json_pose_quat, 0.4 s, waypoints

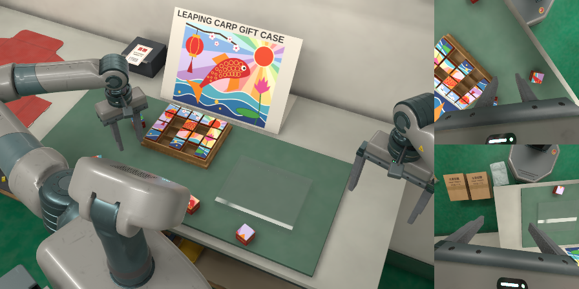R 578 -160 1051, -1 0 -100, -12 99 0, 128. L 367 494 892, 1 0 -100, -98 21 -1, 50. Base. Camera -91 -339 1921, 46 47 -75, 71 -70 -1
{"right": {"position": [0.578, -0.160, 1.051], "rotation": [0.003, 0.061, -0.998, 0.000], "gripper": 0.128}, "left": {"position": [0.367, 0.494, 0.892], "rotation": [0.004, -0.627, 0.779, -0.002], "gripper": 0.050}, "base": [0.000, 0.000, 0.000]}

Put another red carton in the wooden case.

{"right": {"position": [0.579, -0.160, 1.051]}, "left": {"position": [0.274, 0.544, 0.875], "rotation": [0.000, -0.496, 0.868, 0.002]}}
